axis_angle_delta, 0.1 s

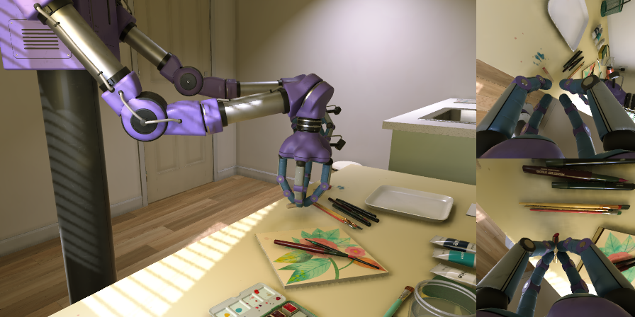R 623 -199 784, -8 -2 -100, -42 -91 5, 10, tips 0 -14 178, 15 2 177, 2 15 178, -14 -2 177. L 743 57 859, 9 -72 -69, 66 -48 58, 29, tips 0 24 178, 24 0 178, 0 -24 179, -24 0 179. Camera 395 -1041 1117, 7 97 -25, 100 -8 0

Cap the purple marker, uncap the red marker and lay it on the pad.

right position: 0.0 0.0 -0.6; gripper: 0.0; thumb: 0.0 0.6 -0.3; index: -0.9 -0.5 -0.5; middle: -0.2 -1.0 -0.6; ring: 0.8 0.6 -0.4
left position: 0.0 0.0 0.0; gripper: 2.9; thumb: 0.0 0.0 0.0; index: 0.0 0.0 0.0; middle: 0.0 0.0 0.0; ring: 0.0 0.0 0.0
